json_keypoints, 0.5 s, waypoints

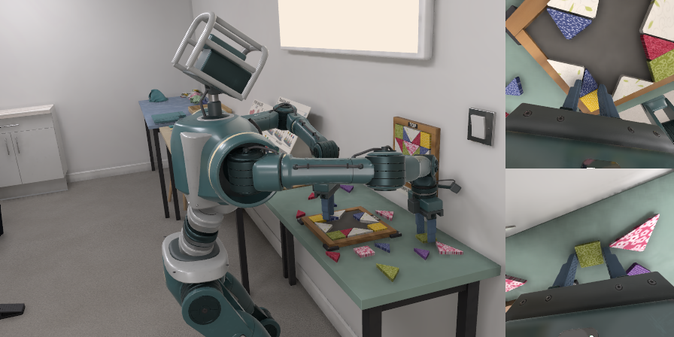R 572 -189 19, 6 -1 -100, -11 -99 0, 48. L 371 36 35, 0 0 -100, -71 -70 0, 31. Base. Camera -208 -1240 628, 25 92 -29, 96 -28 -8
{"right": {"points": [564.3, -188.3, 138.5, 575.5, -155.3, 18.6, 568.2, -223.4, 18.8]}, "left": {"points": [370.4, 36.1, 155.0, 352.9, 18.1, 35.0, 389.0, 53.7, 35.1]}, "base": [0.0, 0.0, 0.000]}

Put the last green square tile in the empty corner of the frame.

{"right": {"points": [563.7, -187.3, 148.9, 574.1, -161.5, 29.1, 568.3, -215.8, 29.3]}, "left": {"points": [370.4, 36.3, 162.7, 351.8, 17.2, 42.7, 390.0, 54.8, 42.8]}, "base": [-0.1, 0.0, 0.000]}
